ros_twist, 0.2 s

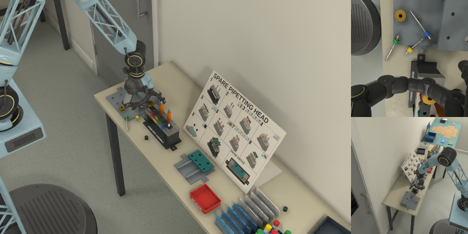R 583 -121 115, 1 0 -100, 100 1 1, 0, tips 0 -13 156, 30 97 176, 0 4 157, -30 97 175. Base. Camera -86 -1351 1509, 39 57 -72, 82 -57 0

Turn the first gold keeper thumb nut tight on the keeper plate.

twist: {linear: {x: 0.105, y: -0.018, z: 0.002}, angular: {x: 0.00, y: 0.00, z: 0.00}}
gripper: {position: 0.000}
thumb: {thumb_x: 0.000, thumb_y: -0.041, thumb_z: 0.021}
index: {index_x: 0.000, index_y: -0.028, index_z: 0.012}
middle: {middle_x: 0.000, middle_y: 0.053, middle_z: 0.040}
ring: {ring_x: 0.000, ring_y: -0.027, ring_z: 0.012}
cmd_vel: {linear: {x: 0.001, y: 0.000}, angular: {z: 0.01}}
